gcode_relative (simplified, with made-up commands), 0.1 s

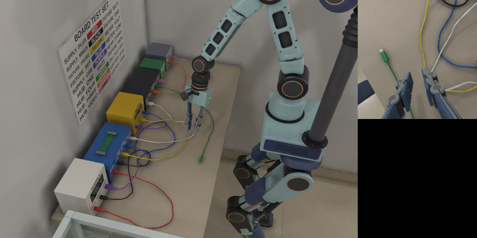R 378 95 97, 6 23 -97, 97 -25 0, 21. Base. Camera 165 1074 1074, 19 -70 -68, -96 -27 0

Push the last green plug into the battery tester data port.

G91 G1 X-12.7 Y16.9 Z-3.3 A-0.2 B-0.1 C3.6 S21.2
